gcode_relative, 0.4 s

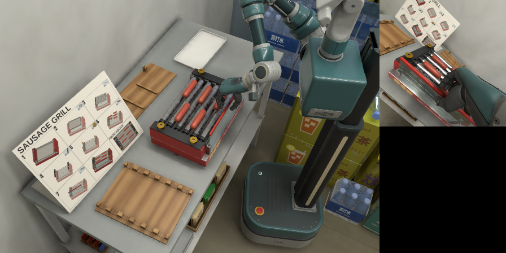R 357 58 174, 4 2 -100, 98 -19 4, 24, tips 15 27 124, 21 66 126, 4 66 125, -13 67 122, -28 68 109. Base. Camera 382 955 1196, 8 -61 -79, -99 -13 1

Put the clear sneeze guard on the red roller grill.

G91 G1 X-0.3 Y0.1 Z45.5 A0.0 B0.0 C0.0 S41.2
M100 (thumb) 0.0 -10.5 0.0
M100 (index) 0.0 11.7 0.0
M100 (middle) 0.0 11.1 0.8
M100 (ring) 0.0 10.9 0.5
M100 (little) 0.0 10.6 0.0
